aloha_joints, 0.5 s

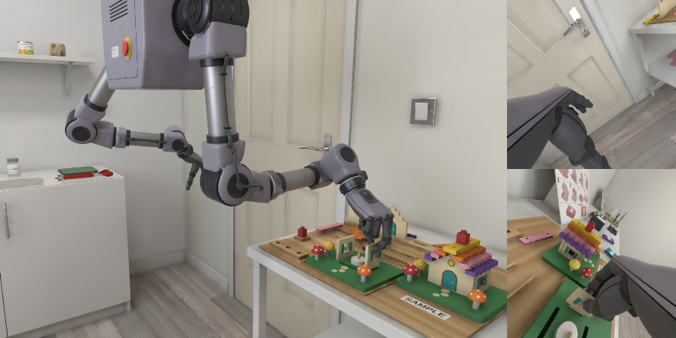R joints -2 0 95 -39 -91 89, 384 -382 886, 2 -3 -100, 0 -100 3, 2, tips 14 39 124, 21 56 126, 5 56 125, -12 42 56, -28 39 51. L joints -32 33 119 15 -48 21, 329 387 892, 0 1 -100, -100 0 0, 96, tips 15 12 123, 26 -105 124, 5 -106 125, -16 -106 122, -40 -102 103. Torso joints 575. Base. Camera -385 -923 1237, 58 79 -18, 81 -59 1
[-0.565, 0.572, 2.080, 0.254, -0.837, 0.364, 1.00, 0.015, 0.012, 0.123, 0.026, -0.105, 0.124, 0.005, -0.106, 0.125, -0.016, -0.106, 0.122, -0.040, -0.102, 0.103, -0.038, 0.001, 1.660, -0.672, -1.597, 1.552, 0.03, 0.014, 0.039, 0.124, 0.021, 0.056, 0.126, 0.005, 0.056, 0.125, -0.012, 0.042, 0.056, -0.028, 0.039, 0.051, 0.575, 0.000, 0.000, 0.000]

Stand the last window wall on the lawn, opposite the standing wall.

[-0.565, 0.572, 2.080, 0.254, -0.837, 0.364, 1.00, 0.015, 0.012, 0.123, 0.026, -0.105, 0.124, 0.005, -0.106, 0.125, -0.016, -0.106, 0.122, -0.040, -0.102, 0.103, -0.042, 0.001, 1.642, -0.673, -1.579, 1.566, 0.00, 0.018, 0.061, 0.115, 0.020, 0.042, 0.121, 0.005, 0.046, 0.120, -0.012, 0.043, 0.056, -0.028, 0.040, 0.051, 0.575, 0.000, 0.000, 0.000]
